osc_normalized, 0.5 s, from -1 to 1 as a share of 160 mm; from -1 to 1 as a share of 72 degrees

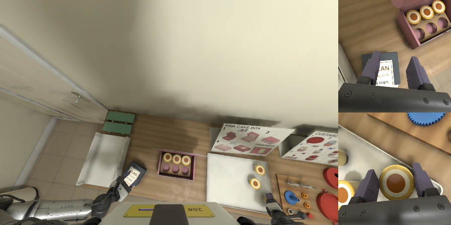R -49 -665 56, 43 -49 -76, -84 -53 -14, 62. L 102 212 202, 52 -49 -71, -69 -73 0, 50. Base. Head 0 69. Camera 216 0 932, 36 0 -93, 0 -100 0

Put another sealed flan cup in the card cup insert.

[0.017, 0.066, 0.374, 0.000, -0.001, 0.013, -0.20, 0.000, 0.000, 0.000, 0.000, 0.000, 0.000, -0.06, 0.000, 0.000, 0.000, 0.000, 0.000]
